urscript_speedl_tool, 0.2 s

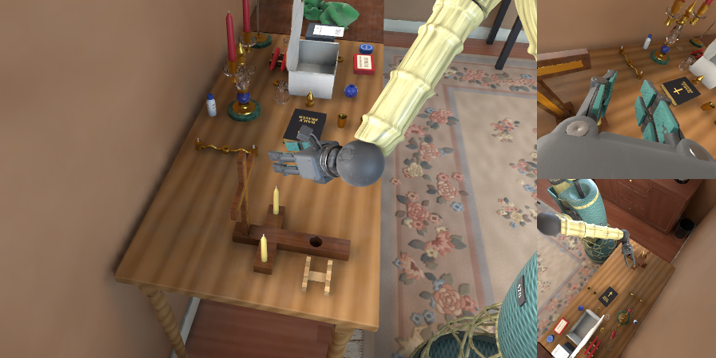R 37 637 674, -56 53 64, 76 3 64, 42. Camera 818, 0 73 69, 100 1 0

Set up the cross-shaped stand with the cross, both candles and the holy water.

speedl(in_tool([0.137, 0.110, 0.158, -0.29, -0.28, 0.21]), a=5)
rq_move(160)
